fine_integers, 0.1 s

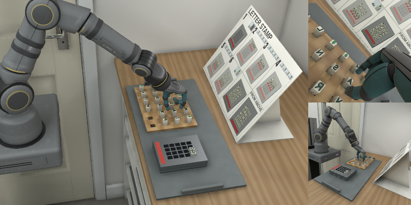R 549 -13 56, 0 0 -100, 100 -1 0, 18, tips 13 18 104, 13 61 106, 5 36 62. Base. Camera 232 -1017 913, 19 76 -63, 98 -22 3
54899,-1348,5574,-22262,-22140,29,1806,1289,1781,10450,1281,6086,10564,507,3609,6198,0,0,0

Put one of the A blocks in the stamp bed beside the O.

54899,-1208,5535,-22243,-22145,17,1864,1304,1775,10452,1317,6009,10559,470,3636,6184,19,2,3
